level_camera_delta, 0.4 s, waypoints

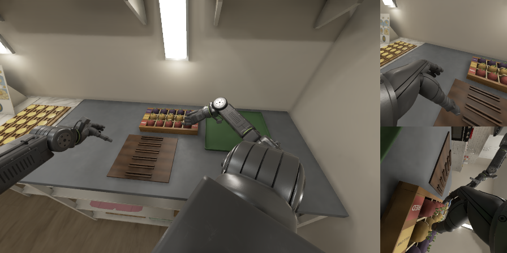R -14 531 575, -60 58 55, -68 -2 -73, 34, tips 12 7 105, 13 72 105, 6 37 62, -8 34 54, -18 33 48. L -347 439 395, 49 80 36, 66 -7 -75, 81, tips 13 10 103, 18 -89 104, 3 -90 105, -11 -90 102, -24 -88 86. Base. Head -54 45. Camera 1471, 0 71 70, 100 0 0

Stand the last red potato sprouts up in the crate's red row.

R447428528499536467499t500500500i500500500m500500500r500499502l500500501 L500500500 B500500500
